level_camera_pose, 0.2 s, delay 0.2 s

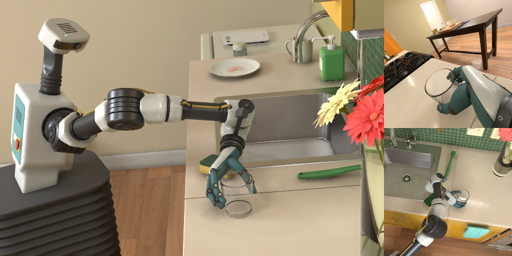R 34 808 1319, 39 51 -77, -89 0 -45, 70, tips 15 5 124, 21 91 125, 4 90 125, -12 88 122, -27 83 111. Camera 1769, -4 42 91, 100 10 0
R509702580539551423411500455070t500500500i500500500m500500500r500500500l500500500

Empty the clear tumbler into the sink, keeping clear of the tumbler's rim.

R508702581539551423411500455096t500481498i500514500m500516500r500519500l499517494
